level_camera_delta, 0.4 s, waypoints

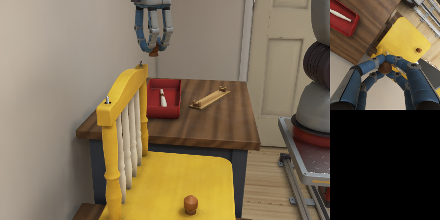R -29 154 831, 1 100 -1, 51 -1 -86, 0, tips 19 -6 145, 18 8 146, -18 8 145, -18 -8 145. Base. Camera 1191, 0 36 93, 100 0 0

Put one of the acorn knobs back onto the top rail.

R469508513501480500500t499506497i500490496m500490496r500510495 B500500500
